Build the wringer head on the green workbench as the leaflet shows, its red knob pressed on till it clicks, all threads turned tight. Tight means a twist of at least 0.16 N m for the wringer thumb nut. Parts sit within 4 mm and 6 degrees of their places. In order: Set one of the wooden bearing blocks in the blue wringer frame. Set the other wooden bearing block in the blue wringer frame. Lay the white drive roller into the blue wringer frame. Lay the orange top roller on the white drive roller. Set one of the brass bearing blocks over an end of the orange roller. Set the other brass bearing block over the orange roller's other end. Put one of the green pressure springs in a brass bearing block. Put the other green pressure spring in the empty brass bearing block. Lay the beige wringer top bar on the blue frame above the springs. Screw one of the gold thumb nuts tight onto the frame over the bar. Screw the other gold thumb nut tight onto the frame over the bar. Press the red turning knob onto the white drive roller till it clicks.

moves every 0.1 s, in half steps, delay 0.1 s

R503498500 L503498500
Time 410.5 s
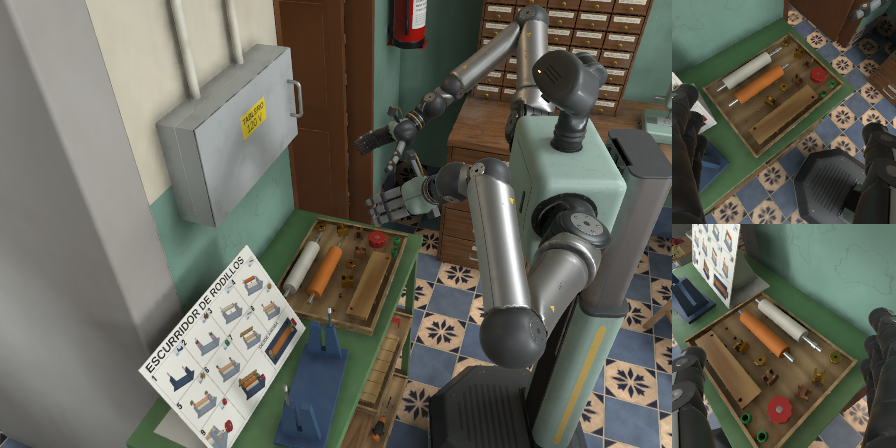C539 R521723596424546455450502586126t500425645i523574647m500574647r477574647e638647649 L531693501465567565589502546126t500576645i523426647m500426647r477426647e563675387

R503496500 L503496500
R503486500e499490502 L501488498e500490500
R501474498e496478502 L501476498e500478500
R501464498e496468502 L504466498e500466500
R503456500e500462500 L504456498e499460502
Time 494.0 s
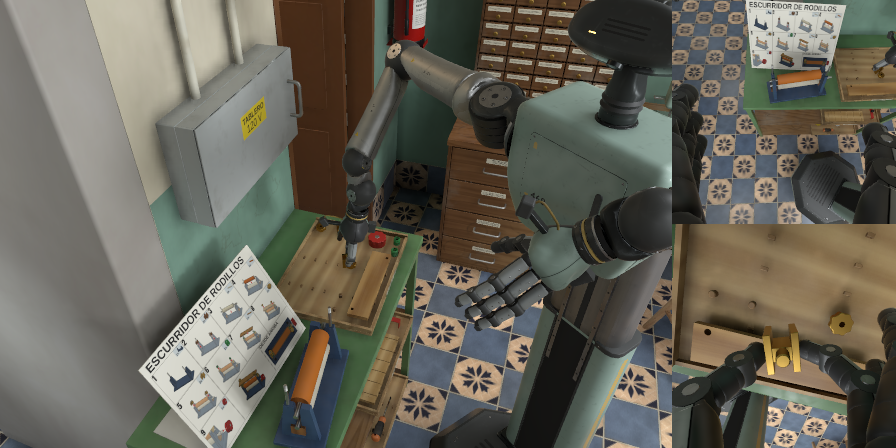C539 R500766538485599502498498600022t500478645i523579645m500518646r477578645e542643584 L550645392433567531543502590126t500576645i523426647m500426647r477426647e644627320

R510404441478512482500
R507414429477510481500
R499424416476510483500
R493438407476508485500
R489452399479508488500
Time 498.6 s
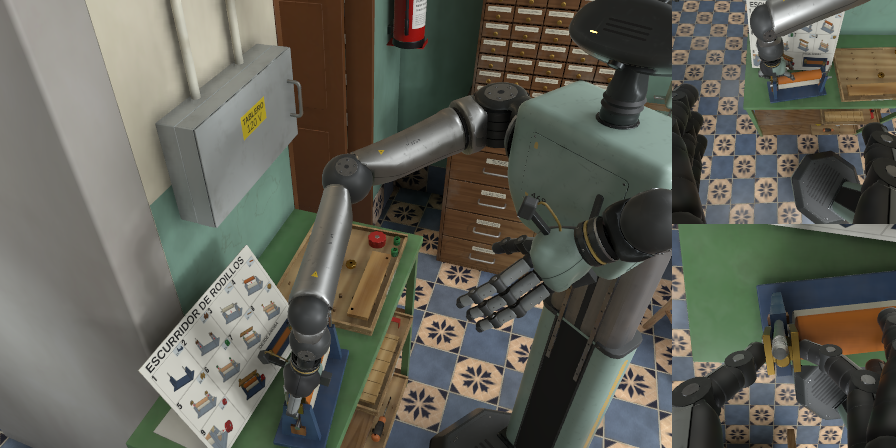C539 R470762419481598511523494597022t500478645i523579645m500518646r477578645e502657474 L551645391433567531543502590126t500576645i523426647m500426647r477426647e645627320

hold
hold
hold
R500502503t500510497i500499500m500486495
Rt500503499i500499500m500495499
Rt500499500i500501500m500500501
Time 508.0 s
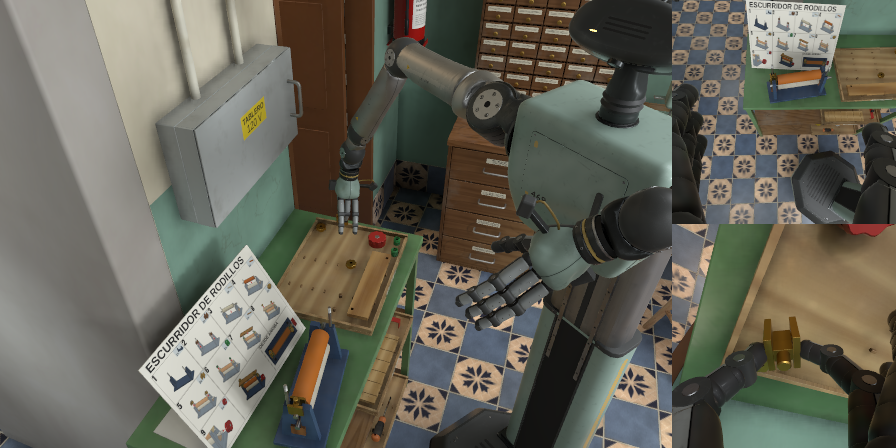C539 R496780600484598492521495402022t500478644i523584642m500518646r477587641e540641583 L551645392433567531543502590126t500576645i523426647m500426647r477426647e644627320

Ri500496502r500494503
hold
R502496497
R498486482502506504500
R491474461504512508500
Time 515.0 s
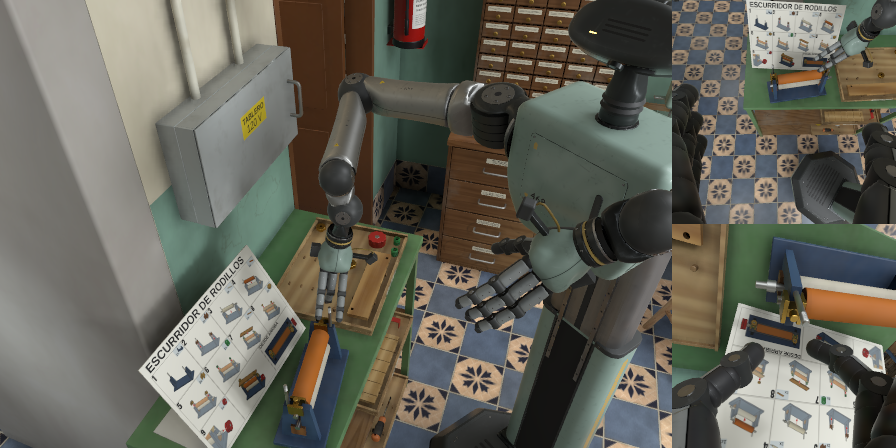C539 R488741481479597490510492401033t500475645i523602630m500525647r477598633e513650559 L550646391433567531543501590126t500576645i523426647m500426647r477426647e644627320

R566514591491438513500t500502500m500497499
R563526594494438515500t500499500m500500501
R561534594499440519500
R559536593504442518500m500501500
R557540597512444518500
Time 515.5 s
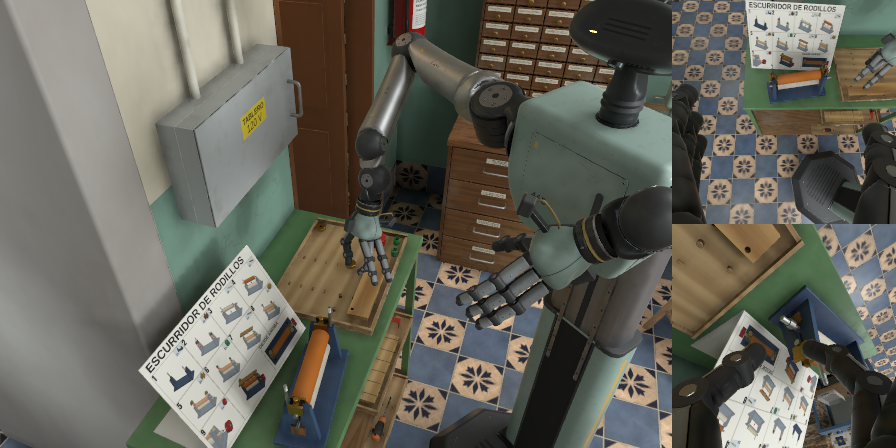C539 R505745506478593472564492424029t500476645i523602630m500523647r477602629e547638586 L551645392433567531543502590126t500576645i523426647m500426647r477426647e644628320

R555542598516444516500
R554542597520444514500e543472508
R552544596524444515500e533482506
R552544596528444512500
R551544597531444508500
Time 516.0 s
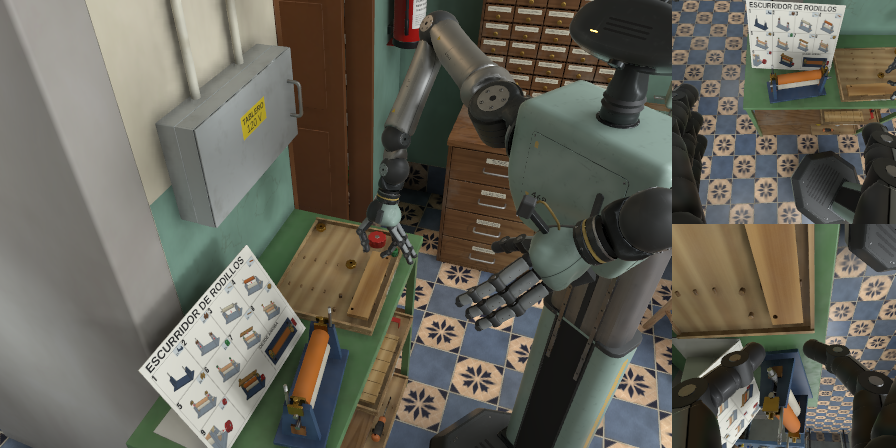C539 R520757532479595475594512467030t500475645i523602630m500523646r477602629e562628590 L551645392433567531543502590126t500576645i523426647m500426647r477426647e644627320

R547544597533444506500
R545544596534444504500
R543542594535444503500
R541538591536444501500e476510495
R537536585537444499500e466516493
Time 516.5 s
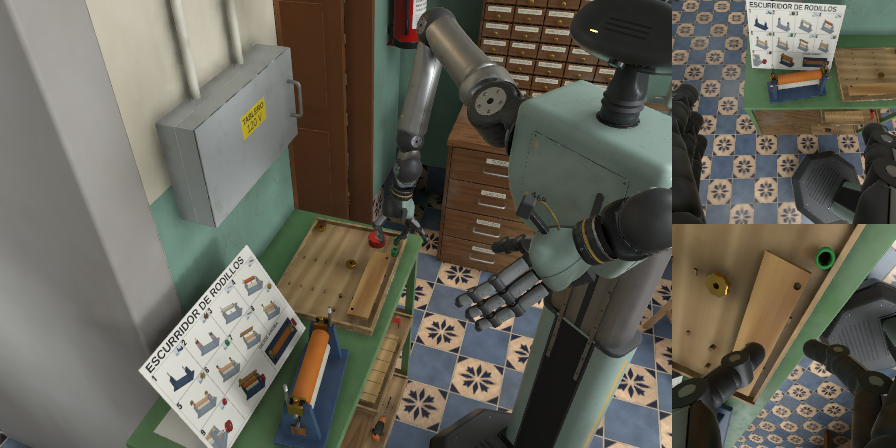C539 R532769559482598495595518524030t500475645i523602630m500523646r477602629e559627589 L550645392433567531543502590126t500576645i523426647m500426647r477426647e644627320

R533534582537444497500e449522486
R528532571533446494500e446526483
R522526559529448494500e454528485
R515518540521458495500e466522488
R511510520513472495500
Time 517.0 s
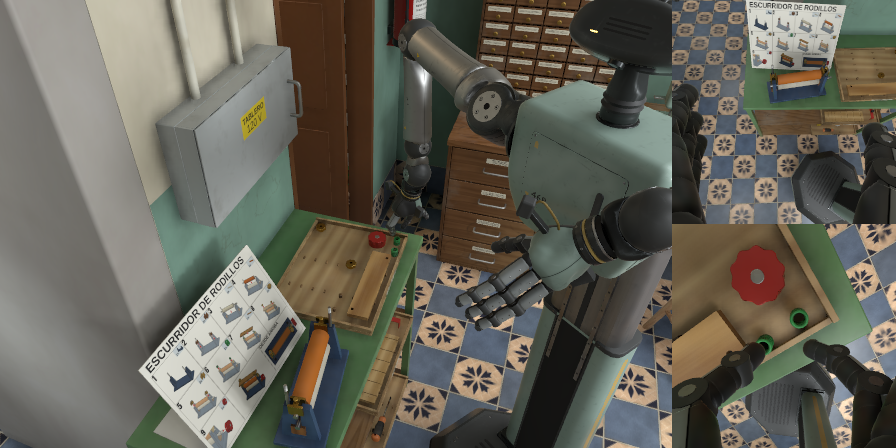C539 R540778580483597517569500572030t500475645i523602630m500523646r477602629e547632586 L550645392433567531543502590126t500576645i523426647m500426647r477426647e644627320

R505504506508484499500
hold
hold
hold
R498520503
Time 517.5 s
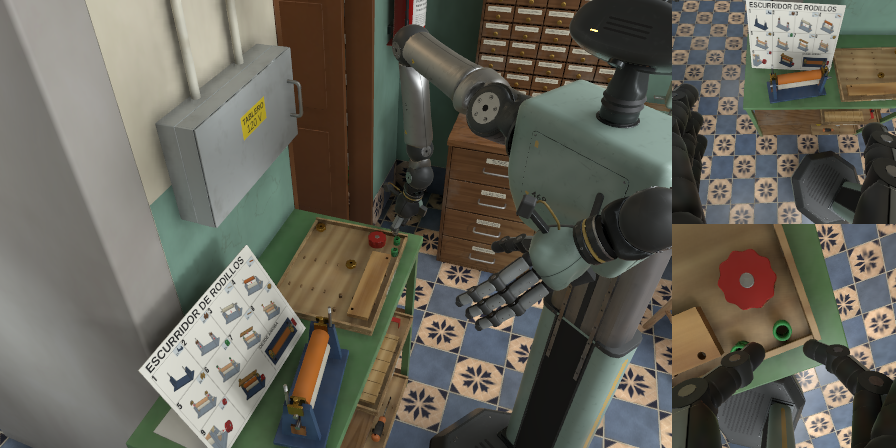C539 R541780583482596521558494581030t500475645i523602630m500523646r477602629e544635585 L551645392433567531543502590126t500576645i523426647m500426647r477426647e644627320

R497540505498500499500
R498540503
R500530503
R502524504
R502520504
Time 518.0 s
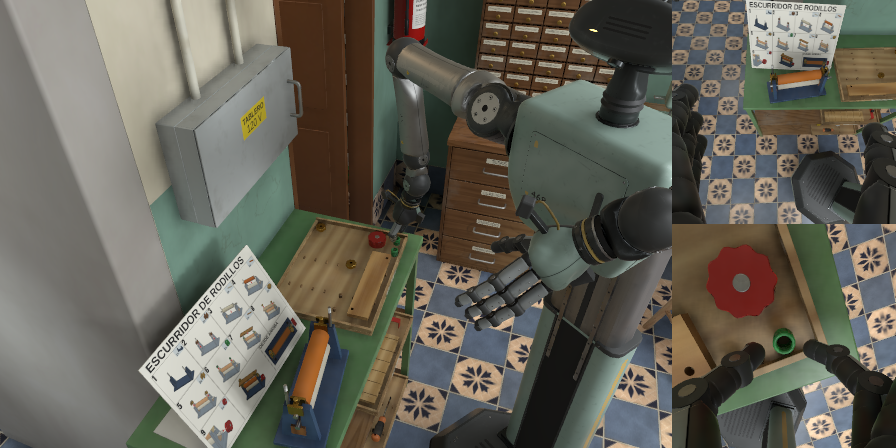C539 R540788584483597520558494581030t500475645i523602630m500523646r477602629e540643583 L550645392433567531543502590126t500576645i523426647m500426647r477426647e644627320

R502520501
R502518501
R500510500
R500502500
hold
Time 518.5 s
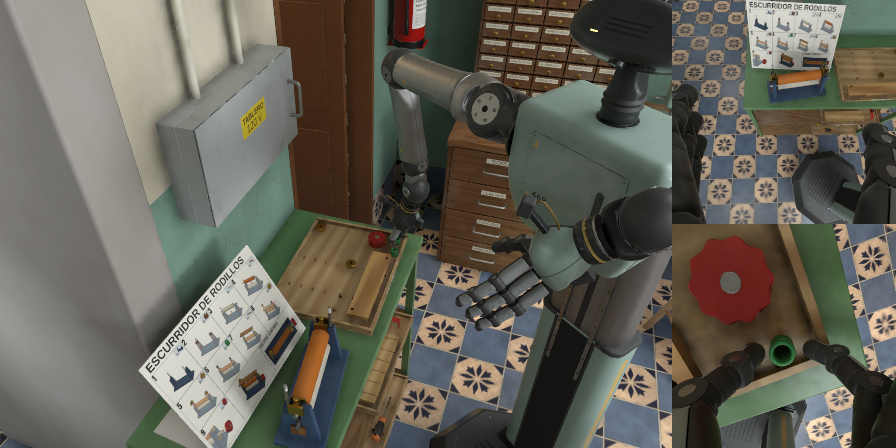C539 R540793584483596520558494581030t500475645i523602630m500523646r477602629e537648581 L550645392433567531543502590126t500576645i523426647m500426647r477426647e644627320

Rt500501500m500499500
Rt500504500m500496500
hold
Rt500504500m500496500
Rt500504500m500496500
Rt500504500m500496500
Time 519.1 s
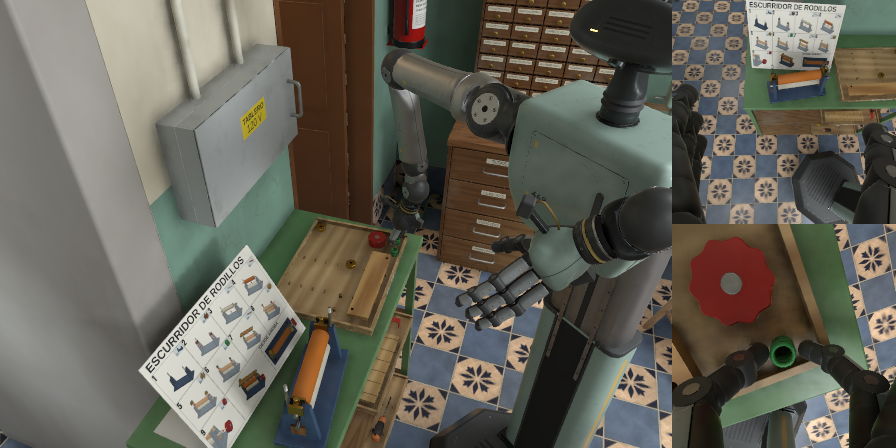C539 R540793584483596520558494581022t500479645i523602630m500519646r477602629e537648581 L550645392433567531543502590126t500576645i523426647m500426647r477426647e644627320

Rt500504500m500496500
Rt500502499m500496499r500500501
Rt500505498i500497502m500491497r500497503
Rt500508496i500494505m500486494r500494505
R503498500t500508497i500492507m500487495r500494505
R503488500t500509497i500494505m500487495r500494505
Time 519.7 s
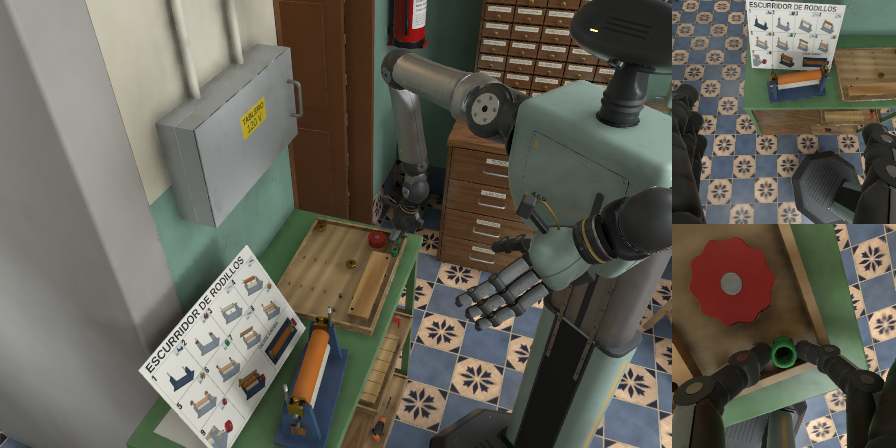C539 R540793584483596520558494581017t500481644i523596635m500516646r477599632e537648581 L550645392433567531543502590126t500576645i523426647m500426647r477426647e644627320

R503476500i500495503r500494505
R503464500i500496503r500493505
R503454500r500493505
R503452500r500494504
R503458500r500494503
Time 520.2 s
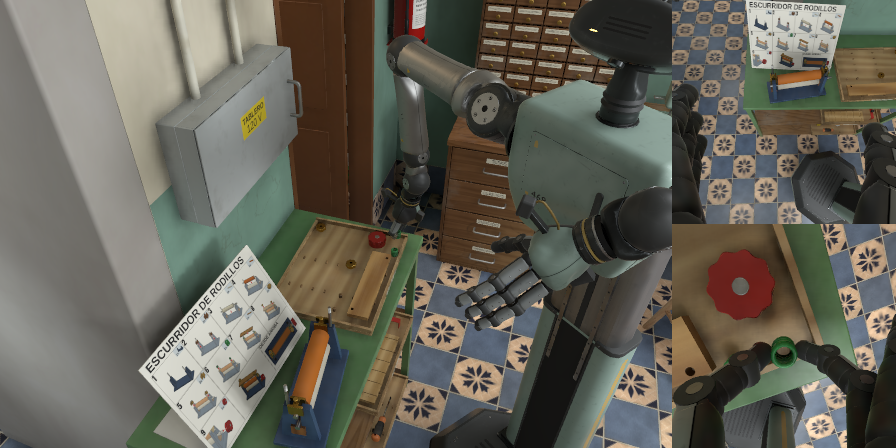C539 R540785585483596520558494581016t500482644i523589640m500516646r477590639e541641583 L550645392433567531543502590126t500576645i523426647m500426647r477426647e644627320

R502476501
R502492501
Ri500499500r500495502
Rr500494503
R498496499
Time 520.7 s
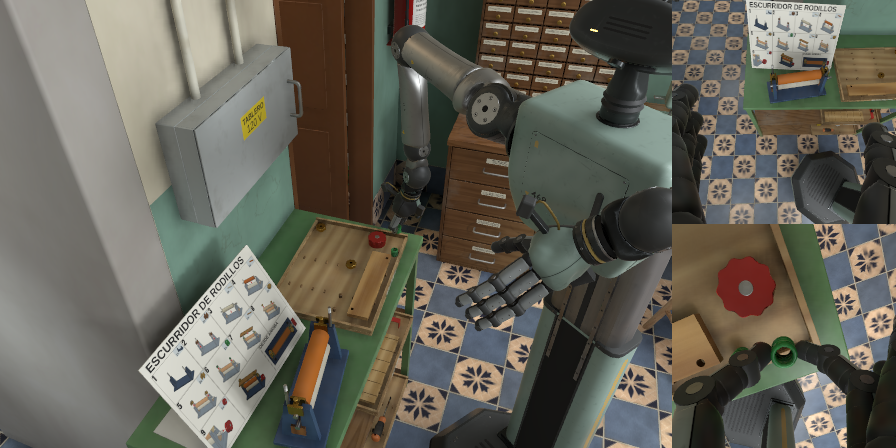C539 R540781585483596520558494581016t500482644i523588641m500516646r477582643e544635584 L550645392433567531543502590126t500576645i523426647m500426647r477426647e644627320

R482486497500496497500i500496502r500497502
R460476491496490495500i500494503
R439466476493484495500
R421458459491482499500i500495503
R417450441489482502500i500495502
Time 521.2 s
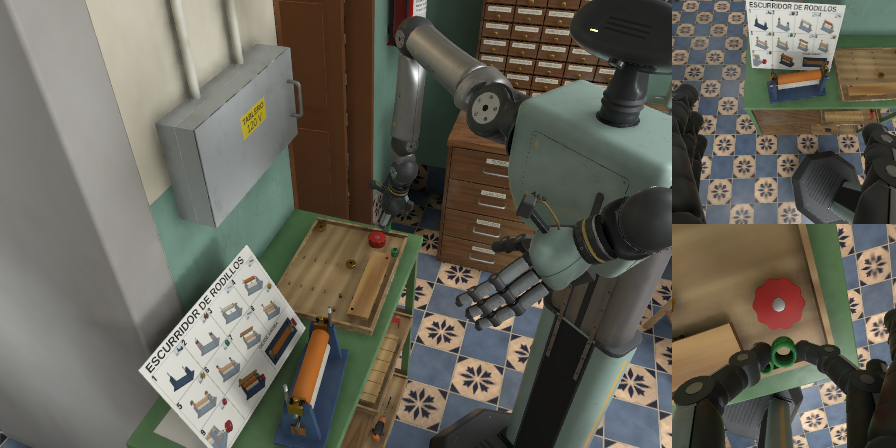C539 R529775581484598515551495586016t500482644i523582643m500516646r477578645e546630585 L551645392433567531543502590126t500576645i523426647m500426647r477426647e644627320

R421446432488482504500
R431444424489482505500
R439444420490482507500
R445442412489484509500
R449444410489484509500
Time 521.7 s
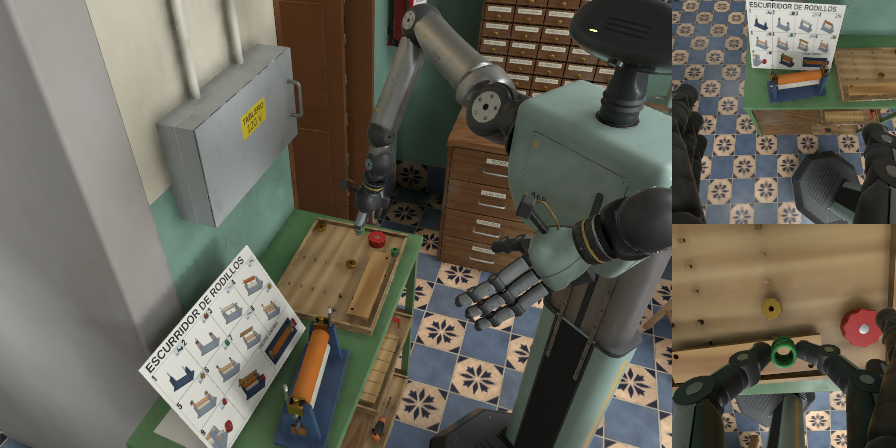C539 R509761561478598502536506593016t500482644i523578645m500516646r477578645e550623585 L550645392433567531543502590126t500576645i523426647m500426647r477426647e644627320

R453444408490484507500e506502502
R457446406493484507500
R461446403493484507500
R463448400495484507500
R465452397499484504500
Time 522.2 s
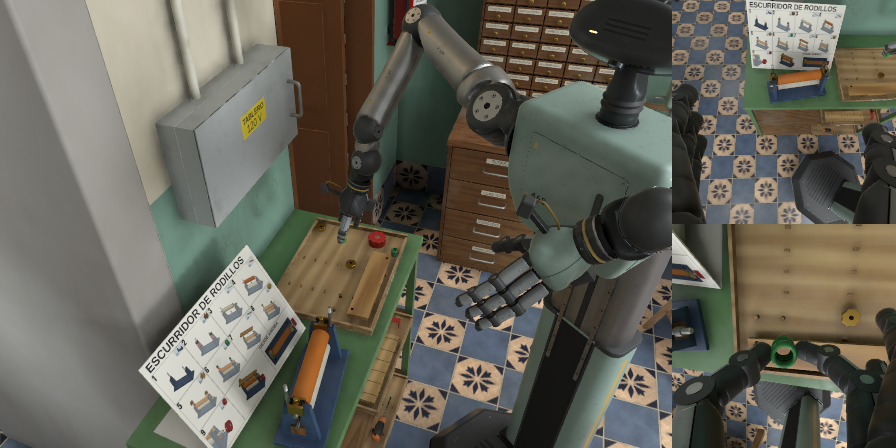C539 R496746534472595490521516596016t500482644i523578645m500516646r477578645e550623585 L550645392433567531543502590126t500576645i523426647m500426647r477426647e644628320

R469456395503486502500
R472458392506486502500
R473464390509486501500
R473474385513484499500
R475482389516486499500e391612405
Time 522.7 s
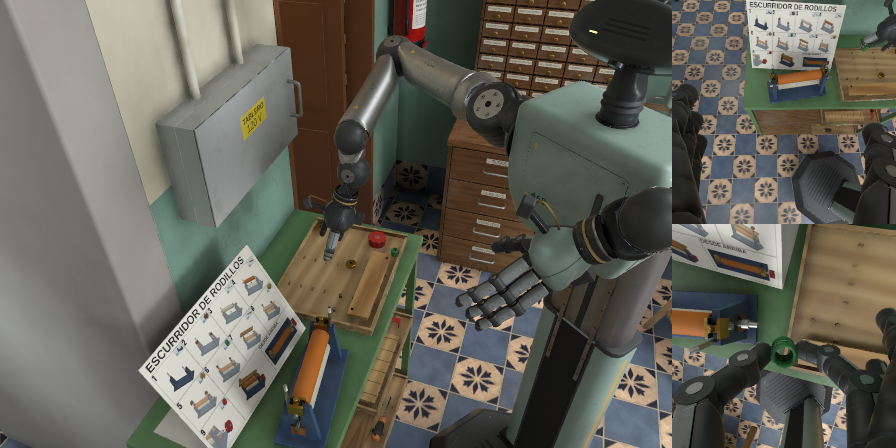C539 R487735504471595491507512599016t500482644i523578645m500516646r477578645e534639579 L551645392433567531543502590126t500576645i523426647m500426647r477426647e644627320

R485496414514490500500e411572408
R494508439512492501500e436528425
R498514454510492500500e447502436
R497514459509494501500e452492436
R496518458509494501500e455488436
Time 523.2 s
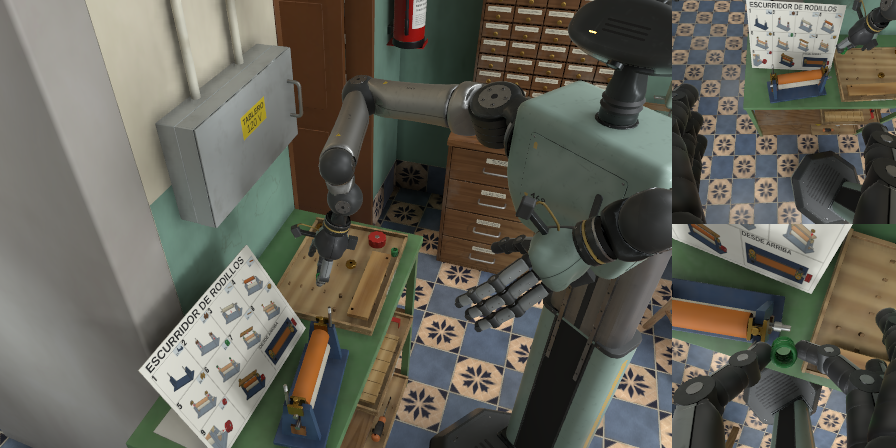C539 R483736485472596499497500600016t500482644i523578645m500516646r477578645e512655558 L551645392433567531543502590126t500576645i523426647m500426647r477426647e644627320

R496548453510492500500e456498427
R496574453510490500500e460506428
R498572472506492502500e478514452
R501552491502494501500
R504528501
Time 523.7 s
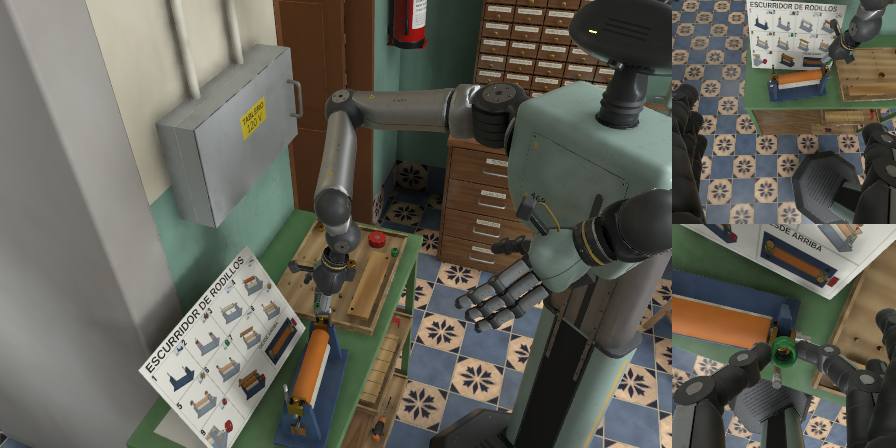C539 R481751474472596504490492599016t500482644i523578645m500516646r477578645e502655541 L550646391433567531543501590126t500576645i523426647m500426647r477426647e644627320

R505506503499500502500
hold
hold
R501500498
R504502498498500499500
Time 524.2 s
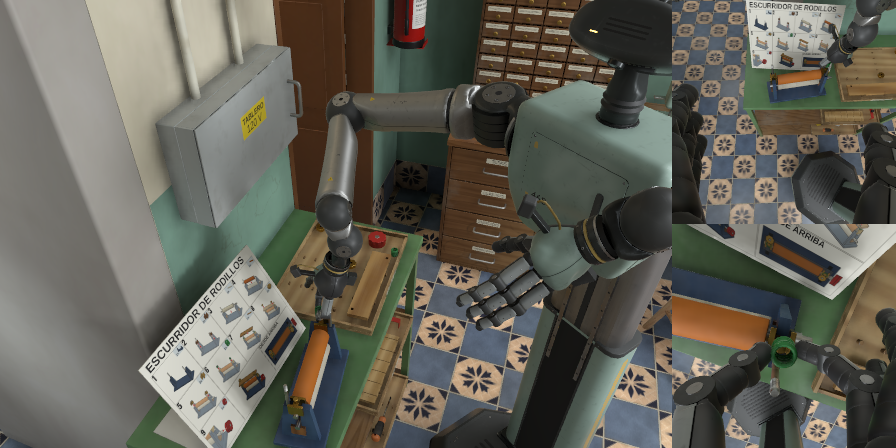C539 R481753475471596504489493599016t500482644i523578645m500516646r477578645e502656540 L551645392433567531543502590126t500576645i523426647m500426647r477426647e644627320

R508504499
R510504500498500499500
R507506500
R504510501
R502510501
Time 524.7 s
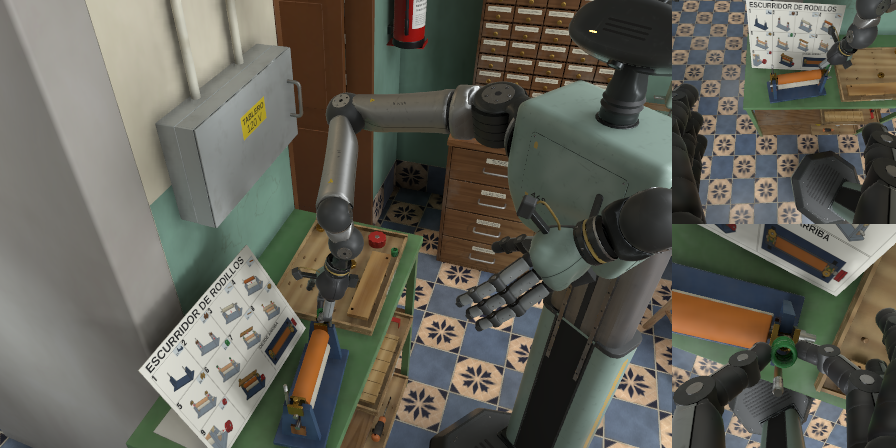C539 R483755474472596503489494599016t500482644i523578645m500516646r477578645e503657541 L551645392433567531543502590126t500576645i523426647m500426647r477426647e644627320

R502510501
R502510501
R502510501
R502508501
R503508502
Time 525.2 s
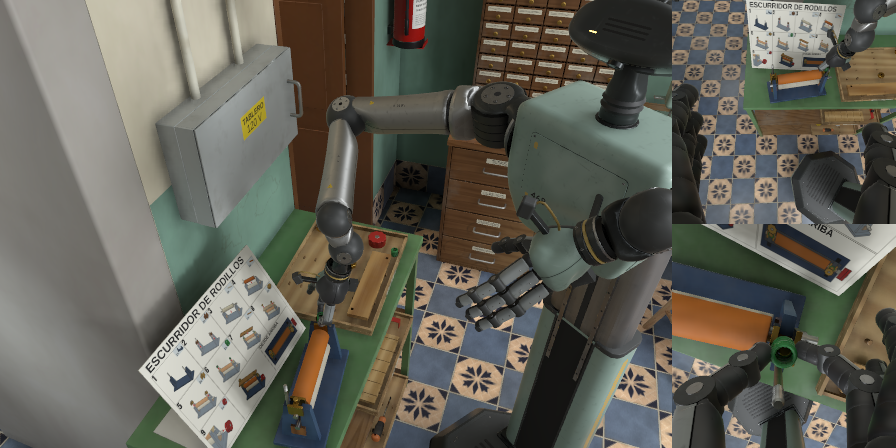C539 R482758474472596503489494599016t500482644i523578645m500516646r477578645e503659540 L551645392433567531543502590126t500576645i523426647m500426647r477426647e644627320

hold
R502498501
hold
hold
hold
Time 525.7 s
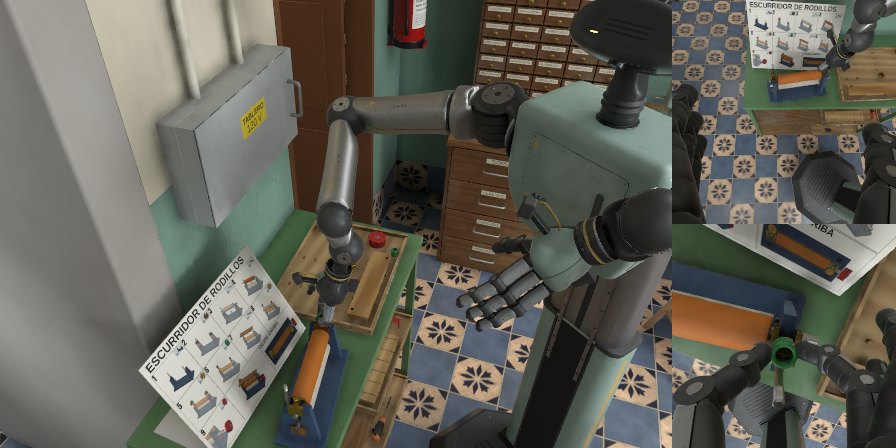C539 R483758474472596503489494599016t500482644i523578645m500516646r477578645e503659540 L551645391433567531543502590126t500576645i523426647m500426647r477426647e644627320

hold
hold
hold
hold
Rt500507498m500490497
Rt500502499m500497499
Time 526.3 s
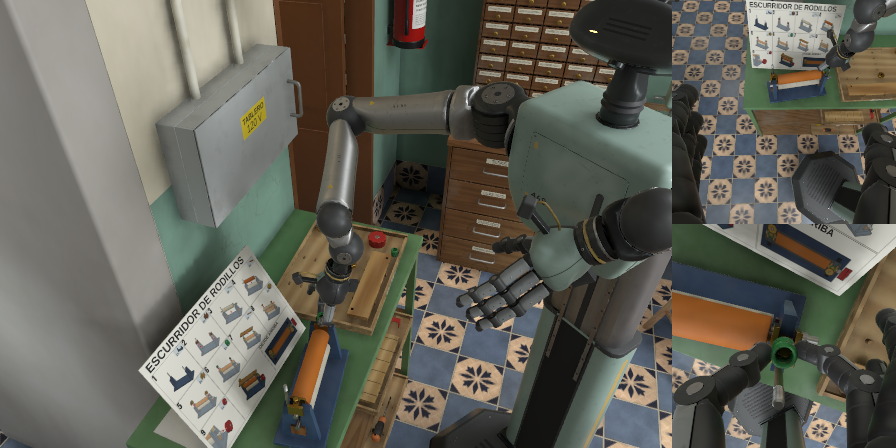C539 R483758474472596503489494599016t500482644i523578645m500516646r477578645e503659540 L551645392433567531543502590126t500576645i523426647m500426647r477426647e644627320

Rt500499500m500501500
hold
Rt500499500
Rt500499500m500501500
Rt500497500m500503500
Rt500495500m500504500
Rt500496500i500505498r500504498
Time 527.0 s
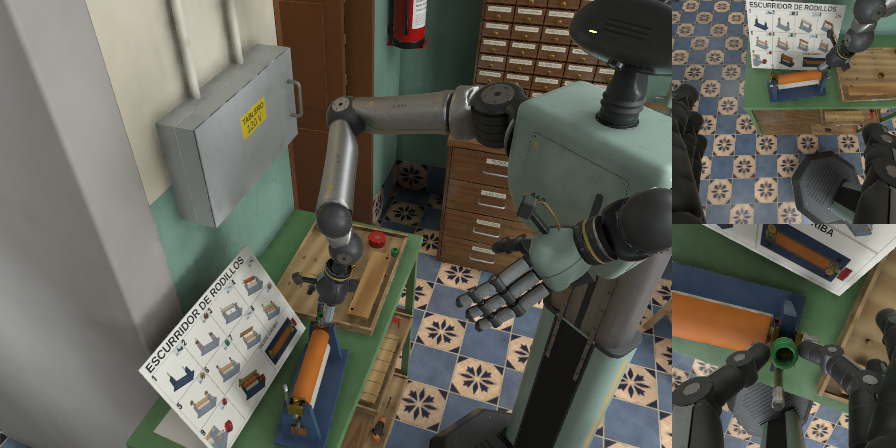C539 R483759474472596503489494599023t500479644i523578645m500519646r477578645e503659540 L551645392433567531543502590126t500576645i523426647m500426647r477426647e644627320

Ri500514492m500503500r500513492
R502496501i500517491r500514492
R502490501i500516490r500515490
R503480500i500511492r500513491
R503466500i500507494r500510492
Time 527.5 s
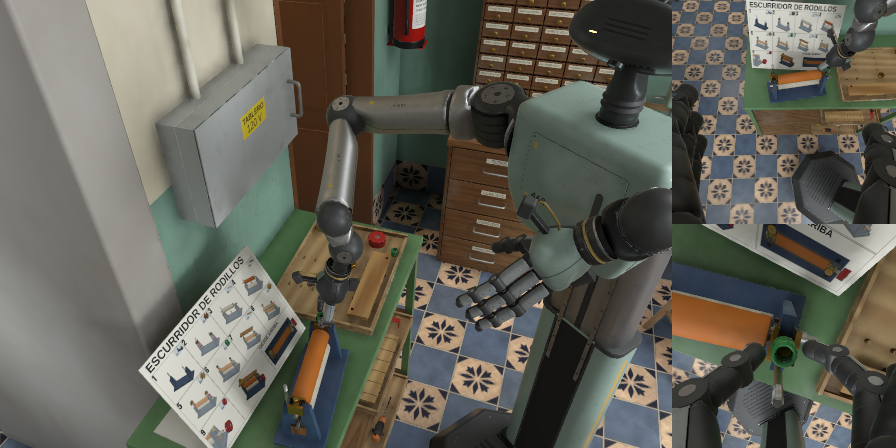C539 R483757474472596503489494599029t500476644i523597634m500523646r477594636e503659540 L551645392433567531543502590126t500576645i523426647m500426647r477426647e644627320

R502458501500502500500t500501500i500504496m500499500r500507495
R504468505493518500500i500504497m500497500r500502498
R503484510486538500500t500505499i500501499m500492498r500499500
R506492516478552499500t500500501i500503497m500499500r500501499
R508494523474558501500m500502501
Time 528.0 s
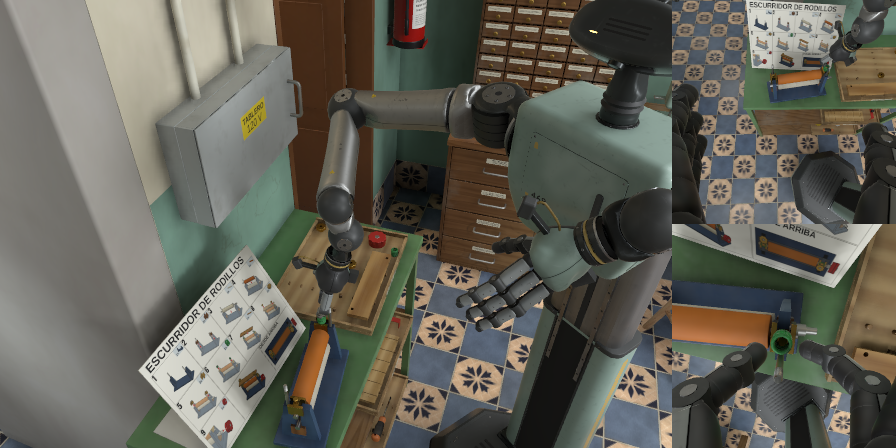C539 R483750475472596501509502600023t500478644i523600631m500518645r477600631e504656543 L551645391433567531543502590126t500576645i523426647m500426647r477426647e644627320

R511496533473560503500
R513496536474562506500
R517498539474562506500
R517500539473560508500
R520500544474560509500
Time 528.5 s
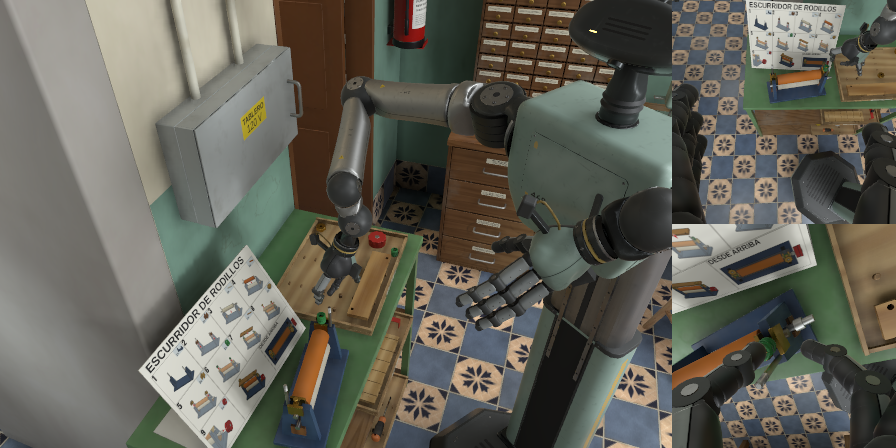C539 R486750484467594494561526575028t500476645i523602629m500522647r477602629e512655557 L551645392433567531543502590126t500576645i523426647m500426647r477426647e644627320

R522502548474560509500
R523504551474562509500
R527504556474562509500
R530506558474560509500
R532508562476560510500
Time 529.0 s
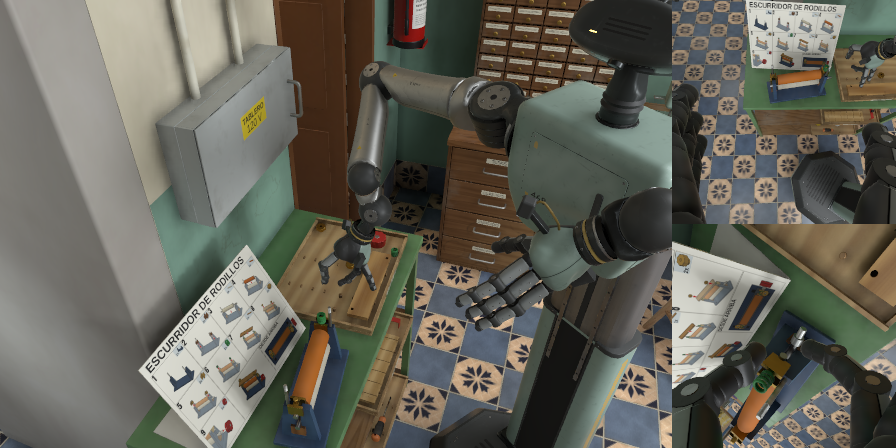C539 R491751498455589495587545521028t500476645i523602629m500522647r477602629e523651570 L551645392433567531543502590126t500576645i523426647m500426647r477426647e644627320

R536510567477562508500
R540514572477562508500
R542516576478562507500
R544518580479562505500
R549522586477562501500e539472525
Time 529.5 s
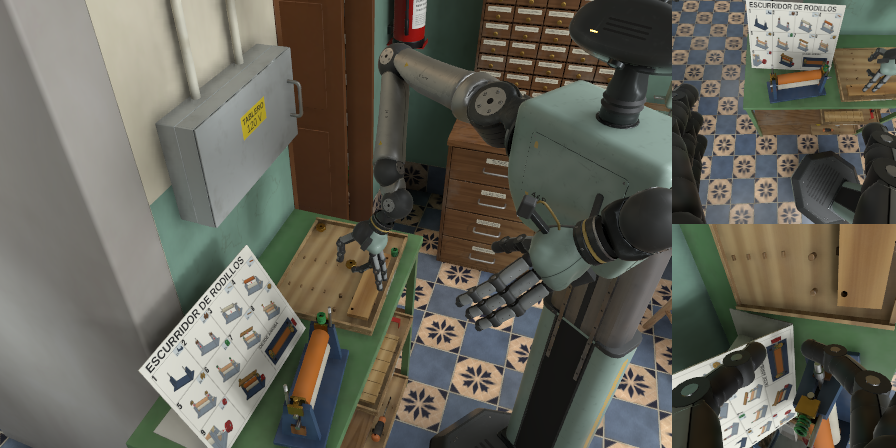C539 R501755518449586505578549460028t500476645i523602629m500522647r477602629e535644580 L551645392433567531543502590126t500576645i523426647m500426647r477426647e644627320

R553526591476562495500e540472523
R556528594477560491500e542468520
R559532596473558486500
R561536594471552479500
R561536594470548474500
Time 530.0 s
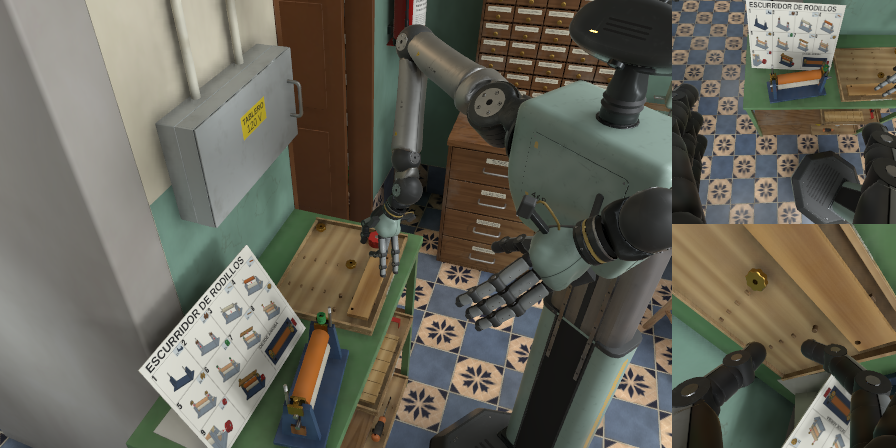C539 R516763544461592511543529415028t500476645i523602629m500522647r477602629e547635586 L551645392433567531543502590126t500576645i523426647m500426647r477426647e644627320

R561538594466546468500
R560540592463544466500e527478507
R557544585460540467500e514498505
R551542573460536469500
R537532551470528476500
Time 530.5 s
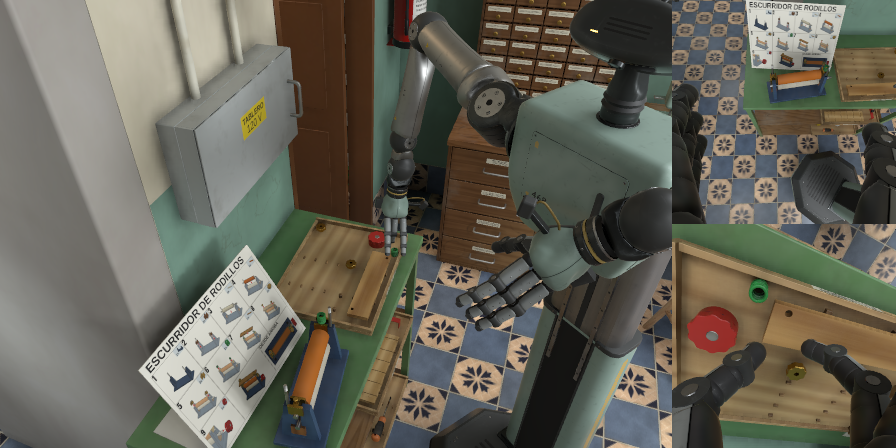C539 R533775568490599489506489401028t500476645i523602629m500522647r477602629e554629588 L551645392433567531543502590126t500576645i523426647m500426647r477426647e644627320

R524524529483520483500
R512512511493510493500
hold
R504498498500500500500
hold
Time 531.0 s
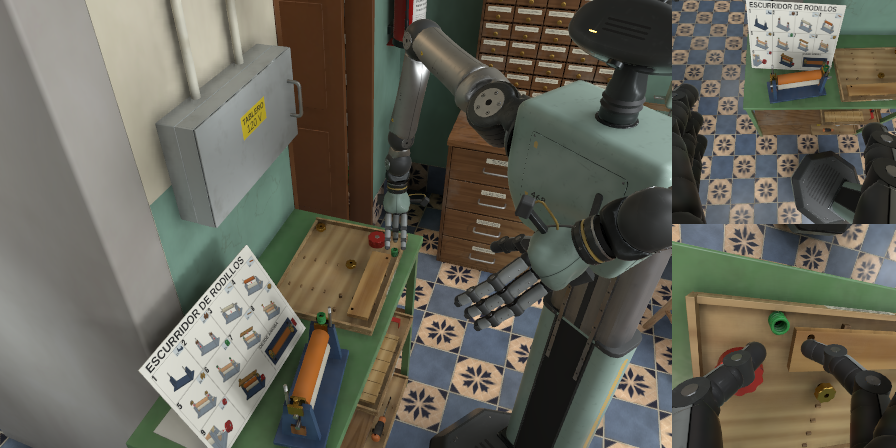C539 R537779574498598478492478403028t500476645i523602629m500522647r477602629e551633587 L550645392433567531543502590126t500576645i523426647m500426647r477426647e644628320

R503502500e486504495
R500524497e466518488
R499544494e449542481
R500548493e451546480
R502540494e463542486
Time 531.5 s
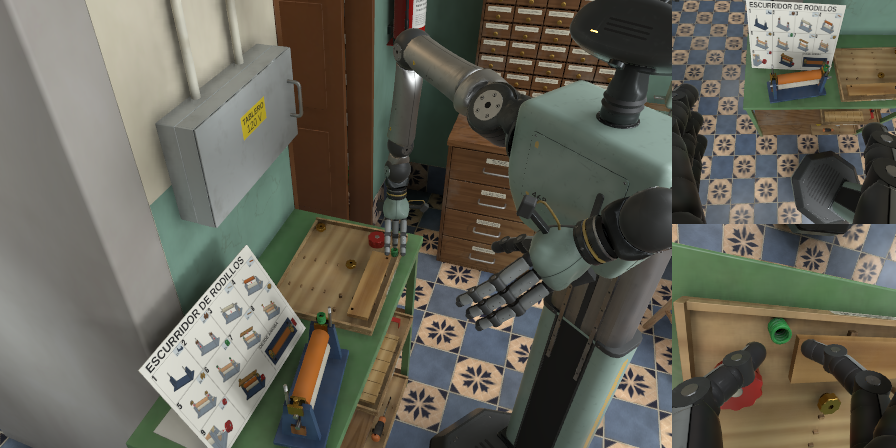C539 R537786573499598478492478403028t500476645i523602629m500522647r477602629e545637585 L550645392433567531543502590126t500576645i523426647m500426647r477426647e644628320

R503534495e475536487
R505528496e478532489
R502514497
R503504500
hold
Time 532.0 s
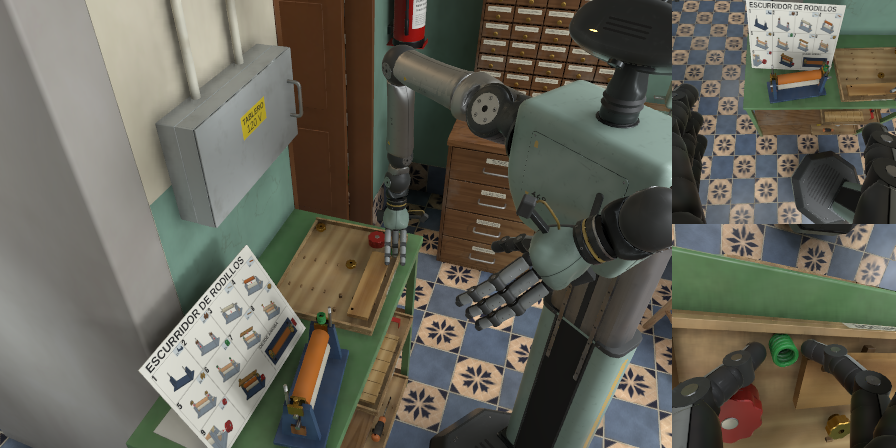C539 R537794572499598478492478403028t500476645i523602629m500522647r477602629e538646582 L551645392433567531543502590126t500576645i523426647m500426647r477426647e644627320

Rt500503500m500498500
Rt500506500m500495500
Rm500495500
Rt500506500m500495500
Rt500503499m500496499
Rt500506497i500496504m500490496r500496503
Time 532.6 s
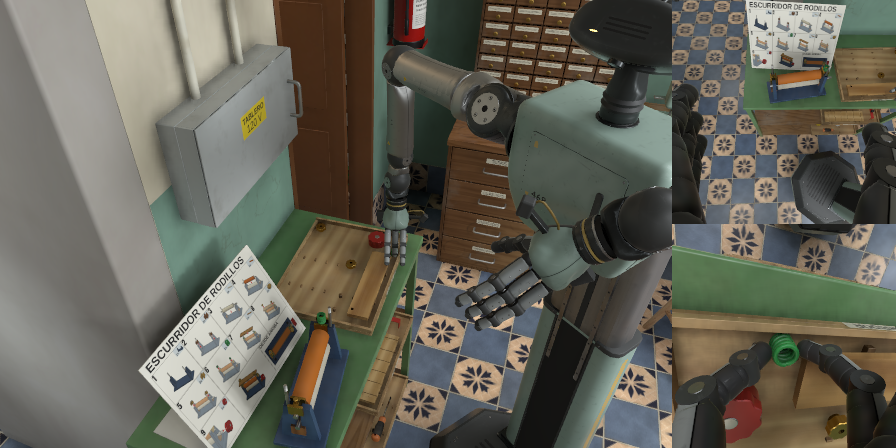C539 R537794572499598478492478403019t500481646i523602629m500518647r477602629e538646581 L550645392433567531543502590126t500576645i523426647m500426647r477426647e644627320

Rt500509496i500494505m500485494r500494505
Ri500494505r500494505
R503496500t500510497i500494505m500486495r500494505
R503488500i500494505r500494505
R502476501i500493505r500493505
